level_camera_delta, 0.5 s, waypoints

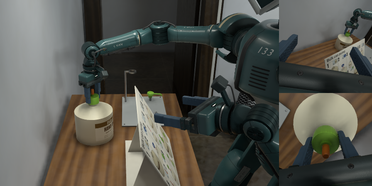R -190 640 1251, 0 100 0, -55 0 -83, 50. L 86 385 697, -77 19 61, 63 2 78, 110. Base. Camera 821, 0 44 90, 100 -1 0

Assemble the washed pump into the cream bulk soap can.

R500502500500518500490 L500500500 B500500500
